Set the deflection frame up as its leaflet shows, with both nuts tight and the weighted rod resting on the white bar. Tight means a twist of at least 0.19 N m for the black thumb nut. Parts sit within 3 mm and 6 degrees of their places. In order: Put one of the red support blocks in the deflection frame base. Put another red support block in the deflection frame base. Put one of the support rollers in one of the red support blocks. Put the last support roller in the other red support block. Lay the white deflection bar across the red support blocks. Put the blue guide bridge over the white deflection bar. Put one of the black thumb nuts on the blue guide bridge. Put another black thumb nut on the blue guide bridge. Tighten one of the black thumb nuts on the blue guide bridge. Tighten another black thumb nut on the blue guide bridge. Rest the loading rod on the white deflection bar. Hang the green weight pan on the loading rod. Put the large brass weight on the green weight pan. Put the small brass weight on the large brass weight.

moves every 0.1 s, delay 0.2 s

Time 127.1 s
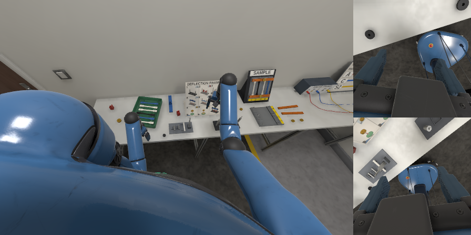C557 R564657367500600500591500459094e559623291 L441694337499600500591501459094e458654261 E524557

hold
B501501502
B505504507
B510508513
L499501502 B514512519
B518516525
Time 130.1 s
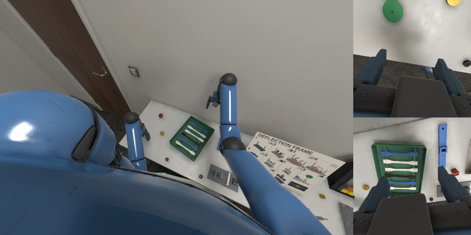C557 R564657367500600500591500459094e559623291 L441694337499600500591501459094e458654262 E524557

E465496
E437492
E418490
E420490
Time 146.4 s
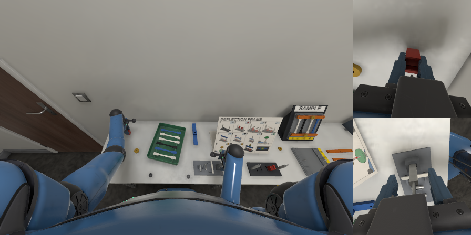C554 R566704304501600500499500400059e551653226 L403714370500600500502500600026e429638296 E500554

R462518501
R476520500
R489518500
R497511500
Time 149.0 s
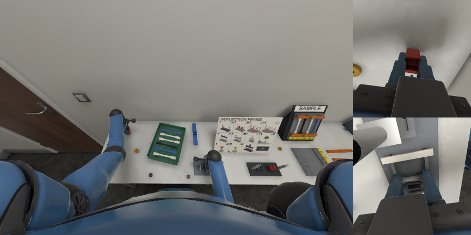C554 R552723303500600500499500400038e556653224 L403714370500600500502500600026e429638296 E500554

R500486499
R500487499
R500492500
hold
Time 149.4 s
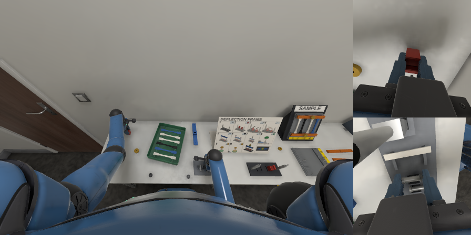C554 R552717303500600500499500400038e556653223 L403714370500600500502500600026e429638296 E500554

hold
hold
R491496496 L505497499500504500500
R480491492 L510495497500508500500
R470487488 L514493495500512500500
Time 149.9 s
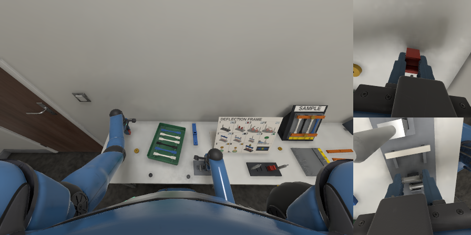C554 R551717302500600500499500400038e556652223 L404714370500600500504500600026e430638296 E500554

R464485486500499501500 L518492494500516500500
R463484486 L520490494500518500500
R465485487 L521490493500518500500
R472489489 L522490494500518500500
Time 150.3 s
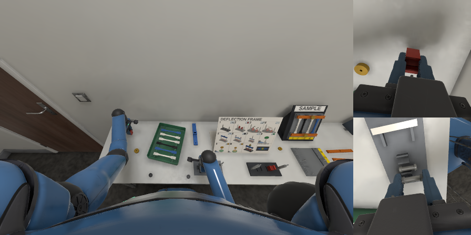C554 R536710297501600500499500400038e563652222 L412710368500600500527500596026e434642291 E500554

R481492493 L522490494499518500500
R490496496 L522490494499518499500
L521490494500518499500
L521490493500519500500
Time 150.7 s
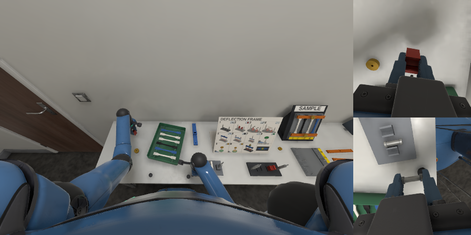C554 R527707294500600500499500400038e567652224 L420706365499600500549500587026e438645287 E500554

R500499500 L521490493500519500500
L522490494500518500500
L522490494500518500500
L520491494500517500500
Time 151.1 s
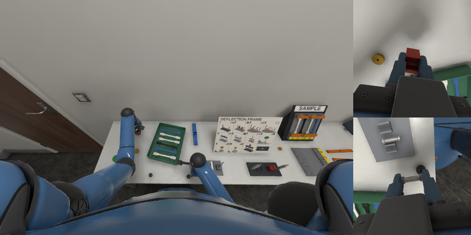C554 R527707293500600500499500400038e567652224 L430702362500600500572500569026e442647283 E500554

L517492495500515499500
L513493496499511499500
L509496497500508500500
L505498498
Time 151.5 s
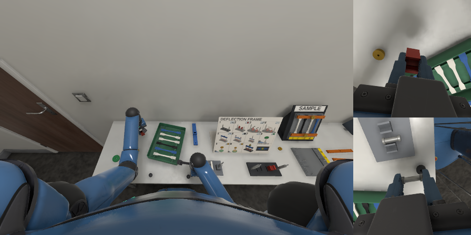C554 R527707294500600500499500400038e567652224 L439698360500600500588500548026e444648281 E500554

L502499499500501500500
hold
hold
B500499500
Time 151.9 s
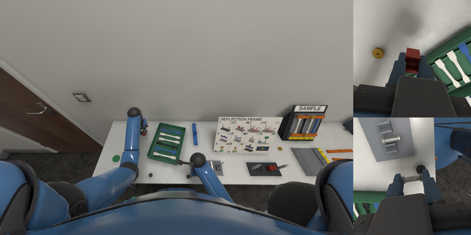C554 R527707293500600500499500400038e567652224 L440697359500600500590500545026e445649280 E500554

B499496500
B497491500
L501499500 B496487500
B495482500
B494478500
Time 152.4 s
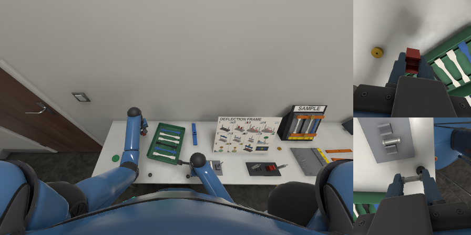C554 R527707293500600500499500400038e569652224 L441698359500600500589500545026e447649279 E500554

B493474500
B492471500
B491467500
B490463499
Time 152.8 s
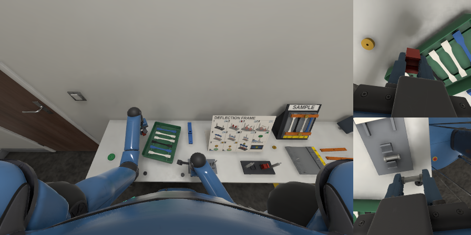C554 R527707293500600500499500400038e567652224 L440697359500600500589500545026e445649280 E500554

B489460499
B488458500
B487455500
B487453500
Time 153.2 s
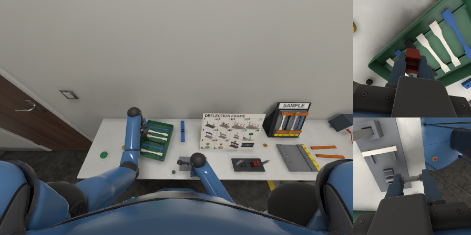C554 R527707293500600500499500400038e567652224 L440697359500600500589500545026e445649280 E500554

B487451500
B486449499
B485448499
B485448500
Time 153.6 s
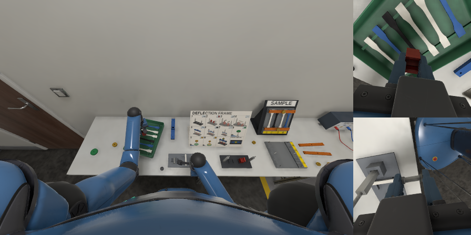C554 R527707294500600500499500400038e570652223 L440697359500600500589500545026e448649279 E500554

B486447500
B486447499
B485448499
B485449500
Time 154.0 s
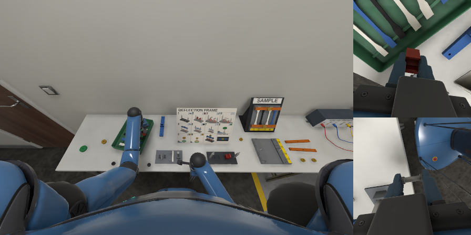C554 R527707294500600500499500400038e570652224 L440697359500600500589500545026e448649280 E500554

B486450500
B487451500
B487453500
B488456500
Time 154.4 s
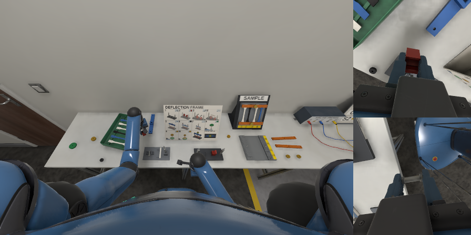C554 R527707294500600500499500400038e569652224 L440697359500600500589500545026e447649279 E500554

B489458499
B489461499
B490465500
B491468500
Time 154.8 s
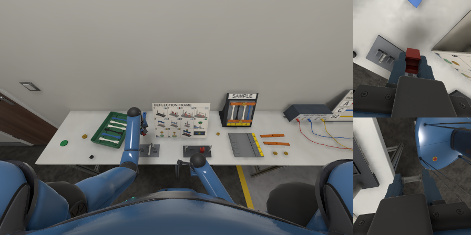C554 R526707293500600500499500400038e566652224 L440697359500600500589500545026e444649280 E500554

B492471500
B493475500
B494479500
B495483500
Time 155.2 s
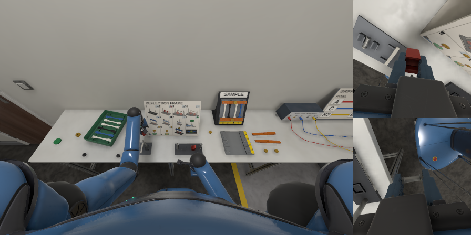C554 R526707294500600500499500400038e567652224 L440697359500600500589500545026e446649280 E500554

B497488500
B498493500
hold
hold
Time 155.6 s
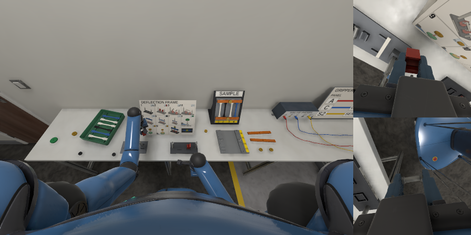C554 R526707294500600500499500400038e566652224 L440697359500600500589500545026e444649280 E500554

hold
hold
hold
hold
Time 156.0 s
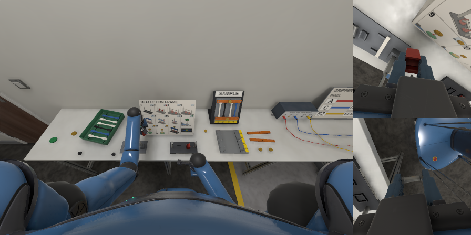C554 R527707293500600500499500400038e567652224 L440697359500600500589500545026e445649280 E500554

R503500508 L506499502500504500500
R505500517 L511500505500508500500
R507501522 L516500507500512500500
R508501524 L520500509500515500500
